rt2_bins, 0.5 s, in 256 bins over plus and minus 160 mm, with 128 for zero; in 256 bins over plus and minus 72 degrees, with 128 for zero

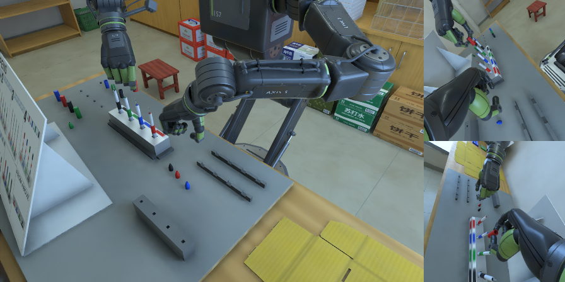R 484 13 992, 1 3 -100, 50 87 3, 2, tips 18 34 106, 18 58 108, 6 45 63, -10 43 56, -22 41 51. L 474 202 926, -1 0 -100, -8 100 0, 9, tips 17 -30 106, 18 -64 108, 6 -43 74, -10 -40 66, -22 -39 60. Base. Camera 790 610 1361, -52 -54 -66, -70 72 -3

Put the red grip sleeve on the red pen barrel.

0 137 181 125 129 128 128 255 128 128 128 128 128 128 128 128 128 128 128 128 128 128 128 128 129 128 128 128 128 230 128 128 128 128 128 128 128 128 128 128 128 128 128 128 128 128 128 128
